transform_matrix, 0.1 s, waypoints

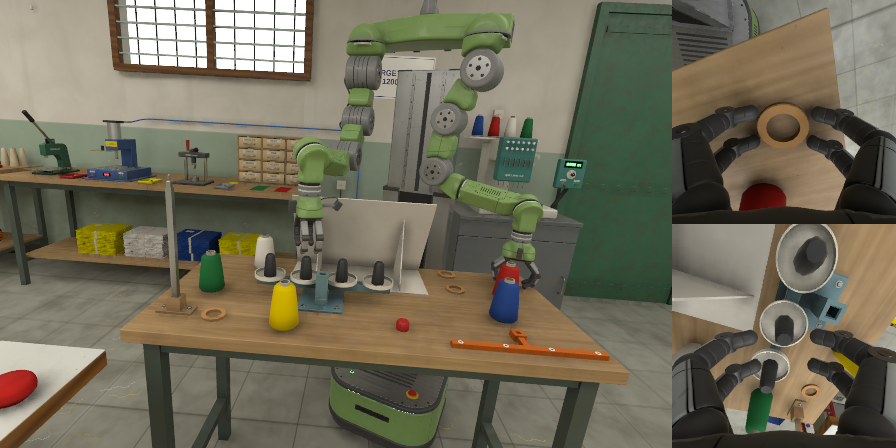R 540 -131 137, 0 -1 -100, 73 68 0, 53, tips 19 -34 134, 18 35 134, -18 34 134, -18 -35 134. L 100 391 1, 0 0 -100, -7 100 0, 52, tips 19 34 134, 18 -34 133, -18 -34 133, -18 34 134. Base. Camera 1334 344 452, -87 -43 -25, -45 89 6
right matrix: -0.682 0.732 -0.001 0.540 0.732 0.682 -0.006 -0.131 -0.004 -0.004 -1.000 0.137; gripper: 0.053; thumb: 0.019 -0.034 0.134; index: 0.018 0.035 0.134; middle: -0.018 0.034 0.134; ring: -0.018 -0.035 0.134
left matrix: -0.997 -0.071 0.000 0.100 -0.071 0.997 0.005 0.391 0.000 0.005 -1.000 0.001; gripper: 0.052; thumb: 0.019 0.034 0.134; index: 0.018 -0.034 0.133; middle: -0.018 -0.034 0.133; ring: -0.018 0.034 0.134
base: 0.000 0.000 0.000

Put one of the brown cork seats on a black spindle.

right matrix: -0.682 0.732 -0.001 0.539 0.732 0.682 -0.006 -0.131 -0.004 -0.005 -1.000 0.137; thumb: 0.019 -0.035 0.135; middle: -0.018 0.035 0.134
left matrix: -0.998 -0.057 0.004 0.100 -0.057 0.998 0.002 0.391 -0.004 0.002 -1.000 -0.001; gripper: 0.049; thumb: 0.019 0.032 0.132; index: 0.018 -0.031 0.130; middle: -0.018 -0.031 0.130; ring: -0.018 0.031 0.131
base: 0.001 0.000 0.000
